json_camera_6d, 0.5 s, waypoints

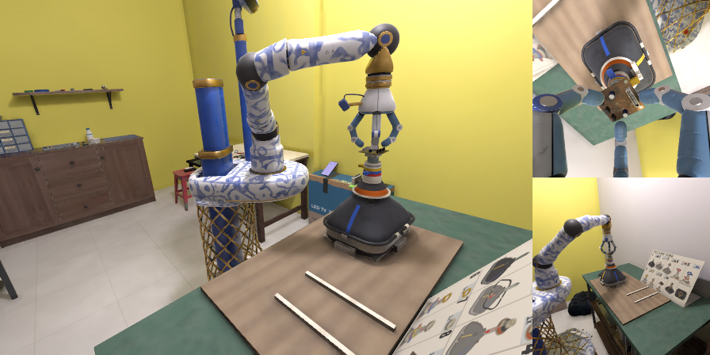R 285 -81 666, 6 95 32, 33 -32 89, 50, tips 0 -33 134, 30 17 136, -28 15 134. Base. Camera 435, -6 -94 -32
{"arm": {"position": [0.285, -0.081, 0.666], "rotation": [-0.940, -0.057, 0.335, 0.335, -0.322, 0.885], "gripper": 0.050, "thumb": [0.000, -0.033, 0.134], "index": [0.030, 0.017, 0.136], "middle": [-0.028, 0.015, 0.134]}, "base": [0.000, 0.000, 0.000]}

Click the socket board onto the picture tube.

{"arm": {"position": [0.267, -0.149, 0.663], "rotation": [-0.943, -0.056, 0.328, 0.327, -0.331, 0.885], "gripper": 0.051, "thumb": [0.000, -0.034, 0.134], "index": [0.029, 0.017, 0.135], "middle": [-0.029, 0.017, 0.135]}, "base": [0.000, 0.000, 0.001]}
